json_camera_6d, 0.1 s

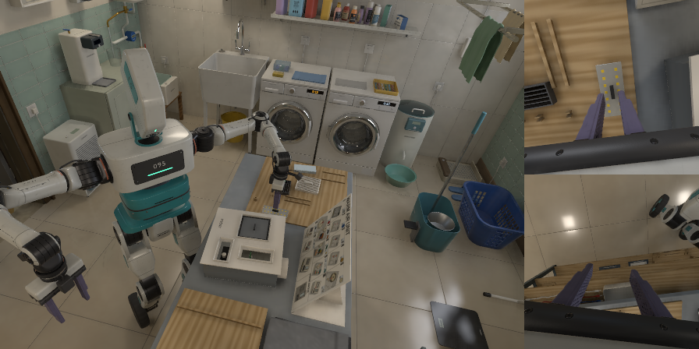R -549 384 942, -6 79 61, 49 -51 71, 71. L 68 137 1532, -7 78 62, -23 59 -77, 26. Base. Camera 1105, 7 -79 -61
{"right": {"position": [-0.549, 0.384, 0.942], "rotation": [-0.871, -0.345, 0.351, 0.488, -0.512, 0.707], "gripper": 0.071}, "left": {"position": [0.068, 0.137, 1.532], "rotation": [0.970, 0.199, -0.137, -0.230, 0.589, -0.775], "gripper": 0.026}, "base": [0.000, 0.000, 0.000]}

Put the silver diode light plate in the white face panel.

{"right": {"position": [-0.549, 0.384, 0.942], "rotation": [-0.871, -0.345, 0.351, 0.488, -0.512, 0.707], "gripper": 0.071}, "left": {"position": [0.067, 0.143, 1.536], "rotation": [0.970, 0.199, -0.137, -0.230, 0.589, -0.774], "gripper": 0.026}, "base": [0.000, 0.000, 0.000]}
